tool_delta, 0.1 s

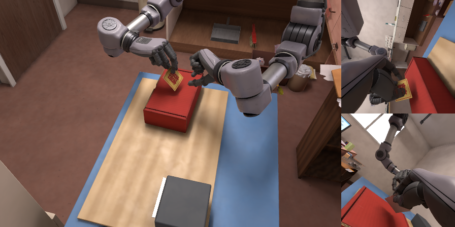R 4 557 676, 57 74 -35, 70 -66 -26, 0, tips 15 43 124, 21 53 124, 5 51 125, -12 43 55, -28 40 51. L 66 553 629, -67 71 23, -15 18 -97, 11, tips 15 -28 124, 22 -65 125, 5 -43 74, -11 -40 66, -27 -38 60. Base. Camera 1515, 0 75 66, 100 0 0

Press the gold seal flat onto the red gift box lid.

R497508511499502497500t506537478i498478488m500478485r500500500l500499501 L500499502501499505500t500500500i500500500m500500499r500500500l500500500 B500500500
